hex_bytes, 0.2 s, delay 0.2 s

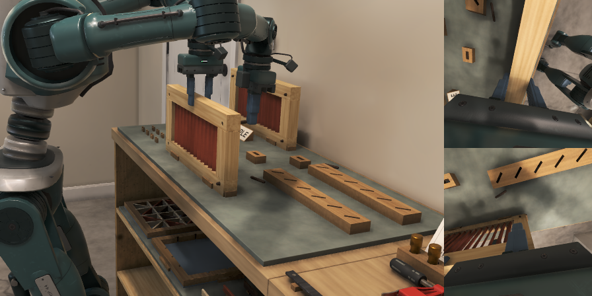R 83 292 1284, -4 100 -2, 42 0 -91, 0. L -48 280 1427, 0 100 -1, -91 0 -42, 35. Base. Camera 484, 1 27 96, 100 -4 0

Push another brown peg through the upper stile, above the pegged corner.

767802809800800800FFF800800800800800800FFF800800800
